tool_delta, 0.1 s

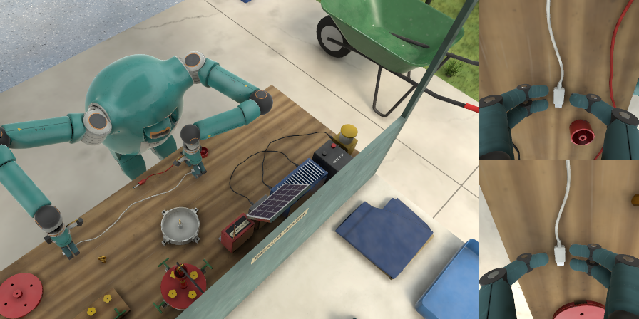R -528 1439 581, 1 100 -1, 63 -1 -77, 28, tips 0 -23 130, 12 22 130, -12 22 130. L -114 1440 922, 0 100 1, -64 -1 77, 28, tips 0 23 129, 12 -22 130, -12 -22 131. Base. Camera 1459, 4 83 56, 100 -5 0

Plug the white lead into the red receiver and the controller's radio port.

R500500516500500500501t500500499i500500500m500500500 L500500515500500500500t500500500i500500500m500500500
